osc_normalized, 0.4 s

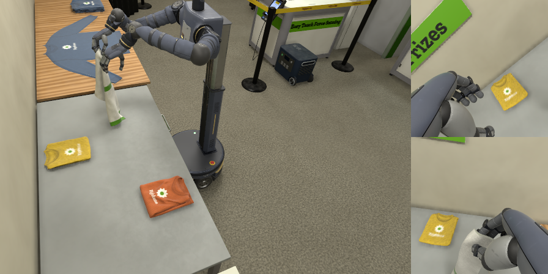R 615 5 1260, 11 47 -88, 97 -23 0, 0, tips 17 46 122, 22 58 125, 4 58 125, -12 53 122, -28 55 109. L 590 252 1304, 8 -1 -100, -99 9 -9, 50, tips 15 -14 124, 21 -79 125, 4 -79 125, -12 -80 122, -27 -82 109. Base. Camera 718 1495 2026, -34 -63 -69, -91 40 8

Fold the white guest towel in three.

[0.026, -0.157, 0.146, -0.261, -0.001, 0.189, 1.00, 0.000, 0.000, 0.000, 0.000, 0.000, 0.000, 0.000, 0.000, 0.000, 0.000, 0.000, 0.000, 0.000, 0.000, 0.000, -0.132, 0.127, -0.181, 0.013, 0.021, -0.176, -0.09, 0.000, 0.000, 0.000, 0.000, -0.012, 0.000, 0.000, -0.007, 0.000, 0.000, -0.008, 0.000, -0.001, -0.006, 0.000, 0.000, 0.000, 0.000]
